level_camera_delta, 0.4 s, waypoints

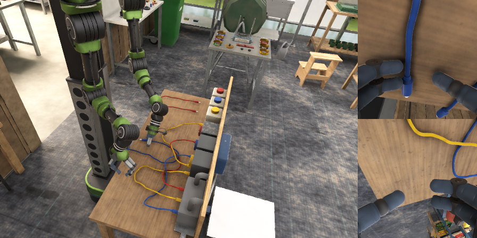R -188 956 646, 18 92 -34, 94 -26 -22, 30, tips 0 -24 130, 12 23 131, -12 24 131. L -106 1070 960, -26 97 2, -9 0 -100, 34, tips 0 26 130, 12 -25 130, -12 -25 130. Base. Camera 1895, 5 67 74, 100 -8 0

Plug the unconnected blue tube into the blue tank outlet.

R500500500500499500500t500499501i500500500m500501500 L500501500501498500501t500500499i500500501m500500499 B500500500
